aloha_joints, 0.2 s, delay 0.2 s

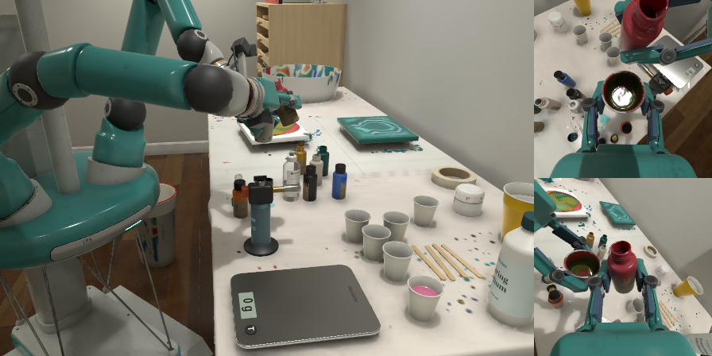R joints -22 60 45 55 68 63, 594 195 274, -7 95 -31, 88 21 43, 34. L joints -14 5 125 -92 25 -93, 539 201 225, 79 4 -62, 5 -100 0, 47. Torso joints 400. Camera 1044 -456 473, -55 73 -41, 80 60 -1
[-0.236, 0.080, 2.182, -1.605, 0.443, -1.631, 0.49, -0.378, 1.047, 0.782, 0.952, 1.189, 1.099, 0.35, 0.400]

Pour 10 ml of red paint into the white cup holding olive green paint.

[-0.063, 0.222, 2.002, -1.656, 0.476, -1.559, 0.47, -0.291, 1.101, 0.720, 0.924, 1.166, 1.355, 0.33, 0.400]
